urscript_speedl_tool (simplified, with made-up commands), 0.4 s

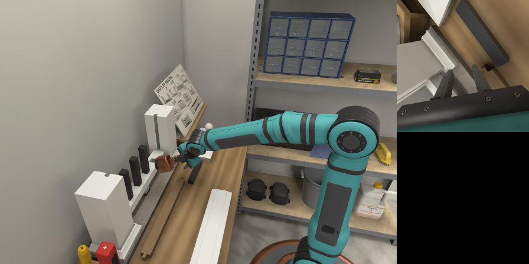R -83 805 973, -34 83 43, 57 55 -61, 39. Base. Camera 1637, -1 54 84, 100 1 0

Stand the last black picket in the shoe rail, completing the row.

speedl(in_tool([0.082, 0.018, 0.006, -0.44, 0.12, -0.56]), a=5)
rq_move(164)
set_base([0.000, 0.000, 0.000])
